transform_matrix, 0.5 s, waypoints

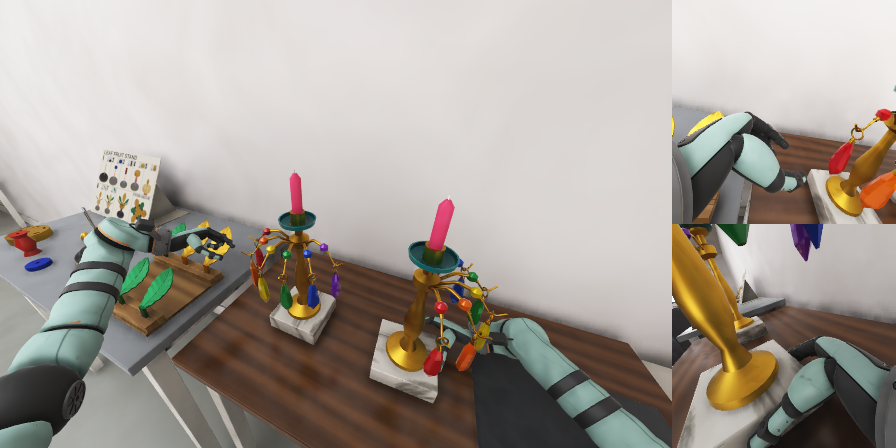R 535 -245 24, -25 84 -48, 96 28 -1, 81, tips 9 -20 99, 18 92 103, 5 89 106. L 712 213 189, -22 -84 -49, -97 25 0, 23, tips 13 -15 104, 13 -64 106, 6 -37 62. Base. Head -5 14. Camera 233 -17 520, 87 -9 -48, -9 -100 2
right matrix: -0.132 0.959 -0.250 0.535 0.465 0.282 0.839 -0.245 0.875 -0.006 -0.484 0.024; gripper: 0.081; thumb: 0.009 -0.020 0.099; index: 0.018 0.092 0.103; middle: 0.005 0.089 0.106
left matrix: -0.121 -0.967 -0.223 0.712 -0.475 0.254 -0.842 0.213 0.872 0.004 -0.490 0.189; gripper: 0.023; thumb: 0.013 -0.015 0.104; index: 0.013 -0.064 0.106; middle: 0.006 -0.037 0.062
base: 0.000 0.000 0.000
head: -0.092 0.239

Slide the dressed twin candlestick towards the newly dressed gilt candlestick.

right matrix: -0.134 0.959 -0.252 0.526 0.460 0.285 0.841 -0.218 0.878 -0.003 -0.479 0.027; gripper: 0.080; thumb: 0.036 0.012 0.105; index: 0.022 0.067 0.109; middle: 0.005 0.081 0.107
left matrix: -0.122 -0.967 -0.222 0.711 -0.472 0.253 -0.844 0.215 0.873 0.002 -0.488 0.189
head: -0.090 0.240
